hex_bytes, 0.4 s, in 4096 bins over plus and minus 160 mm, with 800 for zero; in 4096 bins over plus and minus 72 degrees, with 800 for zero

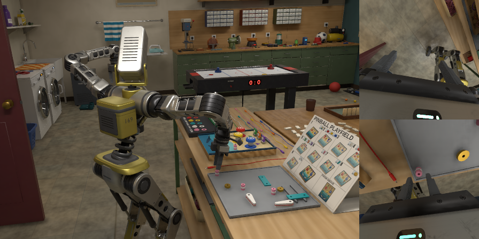R 158 683 1328, -17 99 -2, 14 0 -99, 35. L -414 389 1955, 0 100 0, 76 0 -66, 110. Base. Camera 748, -1 32 95, 100 3 0

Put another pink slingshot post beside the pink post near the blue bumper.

801806822800800800AE6800800800800800800000800800800
